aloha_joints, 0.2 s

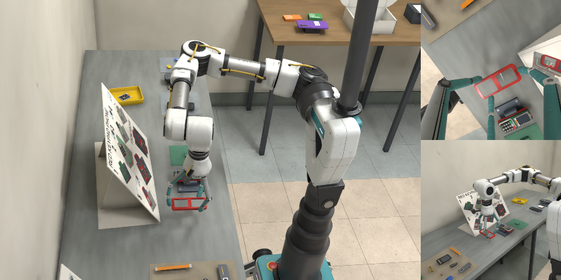R joints 102 21 -95 101 -84 86 -38, 450 44 64, 0 1 -100, 46 -89 0, 82, tips 0 -31 200, 67 39 199, -29 18 200. Torso joints 294. Camera 666 1150 1266, -17 -75 -64, -98 16 7
[1.777, 0.370, -1.656, 1.761, -1.469, 1.505, -0.664, 0.47, 0.000, -0.031, 0.200, 0.067, 0.039, 0.199, -0.029, 0.018, 0.200, 0.294]

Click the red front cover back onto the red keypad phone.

[1.784, 0.550, -1.652, 1.896, -1.470, 1.524, -0.708, 0.38, 0.000, -0.020, 0.198, 0.057, 0.032, 0.201, -0.020, 0.010, 0.198, 0.294]
